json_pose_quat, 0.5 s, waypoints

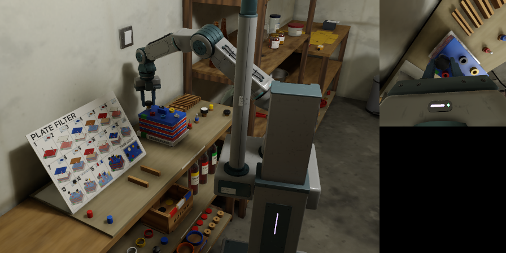R 281 595 163, 0 1 -100, 53 -85 -1, 35. Base. Camera -1087 78 833, 85 20 -48, 23 -97 0
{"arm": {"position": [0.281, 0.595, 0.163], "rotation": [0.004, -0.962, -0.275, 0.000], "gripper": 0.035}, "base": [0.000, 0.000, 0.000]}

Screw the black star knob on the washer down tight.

{"arm": {"position": [0.282, 0.595, 0.161], "rotation": [0.003, -0.979, 0.202, 0.001], "gripper": 0.025}}
